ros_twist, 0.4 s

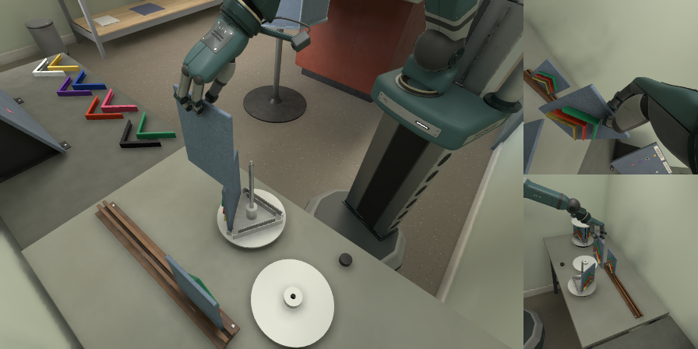R 717 -9 431, 19 -26 -95, 94 33 10, 3, tips 15 37 124, 20 54 125, 5 55 124. Base. Camera 837 381 706, -35 -56 -75, -86 51 3

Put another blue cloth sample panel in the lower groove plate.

twist: {linear: {x: -0.202, y: -0.007, z: 0.040}, angular: {x: -0.04, y: -0.05, z: 0.01}}
gripper: {position: 0.000}
thumb: {thumb_x: 0.000, thumb_y: 0.000, thumb_z: 0.000}
index: {index_x: 0.000, index_y: 0.000, index_z: 0.000}
middle: {middle_x: 0.000, middle_y: 0.000, middle_z: 0.000}
cmd_vel: {linear: {x: 0.000, y: 0.000}, angular: {z: 0.000}}
